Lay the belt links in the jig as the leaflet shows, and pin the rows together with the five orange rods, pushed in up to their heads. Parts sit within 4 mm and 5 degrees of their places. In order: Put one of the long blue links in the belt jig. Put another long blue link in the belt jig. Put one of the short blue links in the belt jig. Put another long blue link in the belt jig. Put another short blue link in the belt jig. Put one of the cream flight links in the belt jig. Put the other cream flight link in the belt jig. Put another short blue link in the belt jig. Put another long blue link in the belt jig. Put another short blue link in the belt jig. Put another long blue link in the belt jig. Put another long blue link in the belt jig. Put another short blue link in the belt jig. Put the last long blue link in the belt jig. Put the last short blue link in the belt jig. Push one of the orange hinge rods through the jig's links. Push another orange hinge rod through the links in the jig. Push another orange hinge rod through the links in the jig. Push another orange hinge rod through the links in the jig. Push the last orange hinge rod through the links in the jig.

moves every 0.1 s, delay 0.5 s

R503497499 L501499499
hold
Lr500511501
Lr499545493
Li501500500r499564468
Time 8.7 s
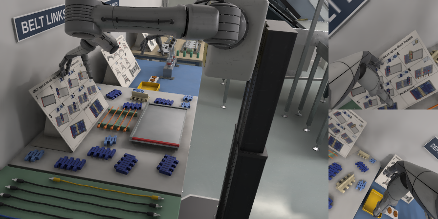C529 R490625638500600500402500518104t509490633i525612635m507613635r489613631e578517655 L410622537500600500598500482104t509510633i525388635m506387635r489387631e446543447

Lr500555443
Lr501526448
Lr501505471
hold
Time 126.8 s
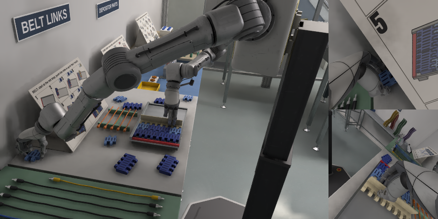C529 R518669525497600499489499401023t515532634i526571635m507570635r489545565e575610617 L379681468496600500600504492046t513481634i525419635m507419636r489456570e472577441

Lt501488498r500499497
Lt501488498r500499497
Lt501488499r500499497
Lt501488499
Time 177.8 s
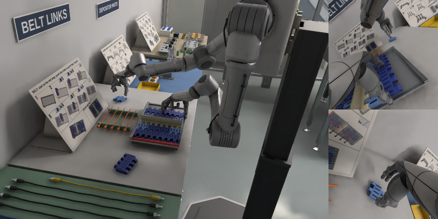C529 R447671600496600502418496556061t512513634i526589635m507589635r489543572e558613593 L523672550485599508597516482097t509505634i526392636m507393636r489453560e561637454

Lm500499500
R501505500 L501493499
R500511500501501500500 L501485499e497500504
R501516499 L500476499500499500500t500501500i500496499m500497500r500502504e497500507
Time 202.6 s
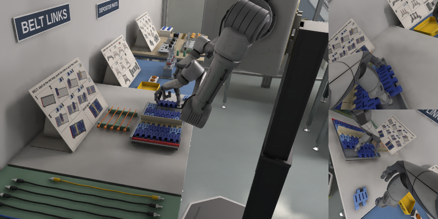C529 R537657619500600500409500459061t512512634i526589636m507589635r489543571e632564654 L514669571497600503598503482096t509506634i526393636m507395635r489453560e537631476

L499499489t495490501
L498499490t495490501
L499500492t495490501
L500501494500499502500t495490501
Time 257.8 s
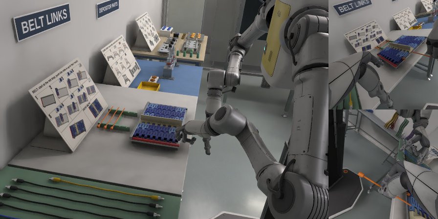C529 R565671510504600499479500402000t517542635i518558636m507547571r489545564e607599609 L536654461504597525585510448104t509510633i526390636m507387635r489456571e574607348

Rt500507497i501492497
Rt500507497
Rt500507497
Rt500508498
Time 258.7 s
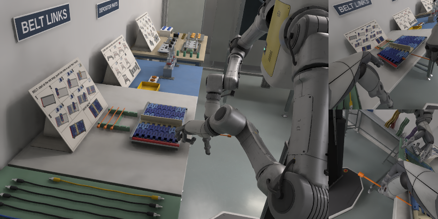C529 R564674510504600499479500402000t517542634i518558636m507547571r489546564e607600608 L536654461504597525585510448104t509510633i526390636m507387635r489456571e574607348

Rt500507498
Rt500507498
Rt500507498
R498500500500500501500t500508498
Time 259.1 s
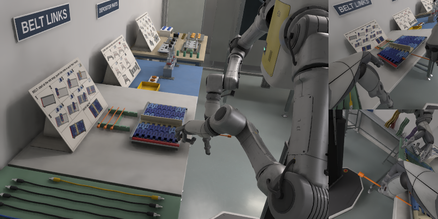C529 R564674510504600499479500402000t517543635i517559636m507547571r489545564e607601608 L536654461504597525585510448104t509510633i526390635m507387635r489456571e574607348

R494501500500499502500t500508498
R493501500500498502500t500508498
R494501501t500507497
R494500501500500501500t500507497
R494500501t500507497
R495499501t500507498
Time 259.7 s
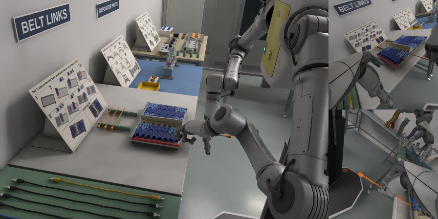C529 R563674510503600499479500402000t517543635i517559636m507547571r489545564e607601608 L536654461504597525585510448104t509510633i526390635m507387635r489456571e574607348

R495499502t500507498
R496499502t500507498
Rt500508498
Rt500508498
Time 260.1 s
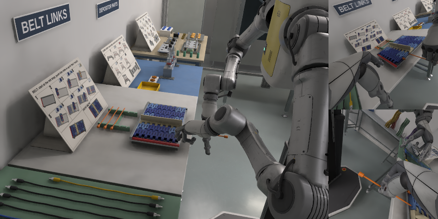C529 R560675510501600499480500402000t517543634i517559636m507547571r489546564e604600608 L536654461504597525585510448104t509510633i526390635m507387635r489456571e574607348

Rt500508498
Rt500507498
Rt500507498
Rt500507498
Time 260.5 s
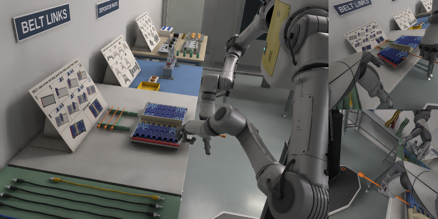C529 R558675511501600499480500402000t517542635i517559636m507547571r489546564e602600608 L536654461504597525585510448104t509510633i526390636m507387635r489456571e574607348

Rt500507498
Rt500508498
R496500501t500508498
R488500502500500499500t500508498
R480499503t500507497
R477499503t500507497
R476499503t500507497
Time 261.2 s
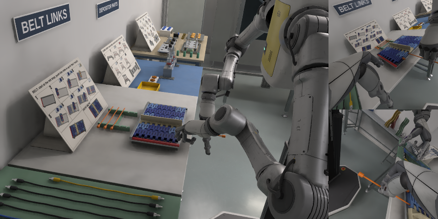C529 R558675511501600499480500402000t517542635i517559636m507547571r489546564e602600608 L536654461504597525585510448104t509510633i526390635m507387635r489456571e574607348

R476500504t499507498i501492497
R476499504t499507498
R476499504t499507498
R477499503t500508498i501493498
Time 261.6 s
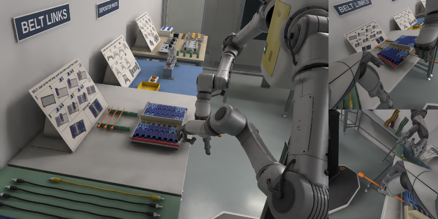C529 R552675512502600499480500402000t517543635i517559636m507547571r489546564e598598608 L536654461504597525585510448104t509510633i526390636m507387635r489456571e574607348

R478500503t500508498
R484499503t499508498
R493499502t499508498
Rt499508498
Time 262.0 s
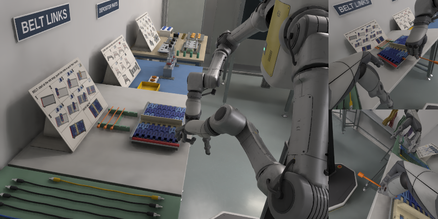C529 R542675514502600499480500402000t517542635i518558636m507547571r489546564e589596608 L536654461504597525585510448104t509510633i526390635m507387635r489456571e574607348

Rt499508497
Rt499507497
Rt500504499i501496499
Rt500500501i500499500
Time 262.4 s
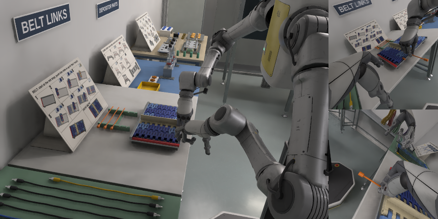C529 R533675515502600499480500402000t517542635i517559636m507547571r489546564e582593607 L536654461505597525585510448104t509510633i526390636m507387635r489456571e574607348

Rt500499500i500501500
hold
Rt500499499i500501499
Rt500499500i500502500
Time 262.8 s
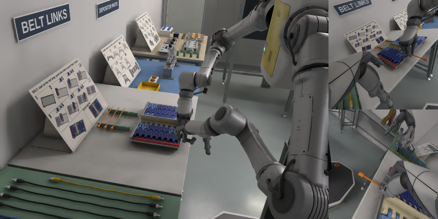C529 R533675515502600499480500402000t517542635i517559636m507547571r489546564e582593607 L536654461504597526585510448104t509510633i526390636m507387635r489456571e575607348

Rt499495500i499506500
Rt499493500i499507500m500500502r500499504
Rt499495499m500501504r500499505
Ri500502500m500500505r500499505
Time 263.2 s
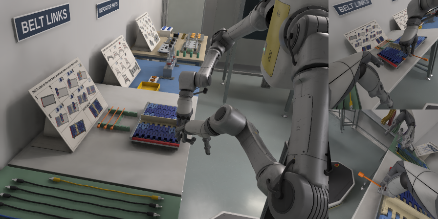C529 R533675515502600499480500402000t517541635i517560636m507547571r489546564e582593607 L536654461504597525585510448104t509510633i526390635m507387635r489456571e575607348

Rm499501504r500499504
Rm499500502
R504496499m500500502
R510490498m500500502
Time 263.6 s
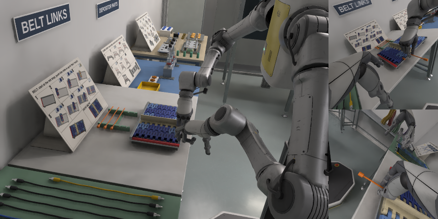C529 R533675515502600499480500402005t516536635i517565636m507547572r489545566e582593607 L536654461504597525585510448104t509510633i526390636m507387635r489456571e575607348

R519488498m500500502
R530490499501500501500m500500502
R538494500
R543496501500499501500m500499501
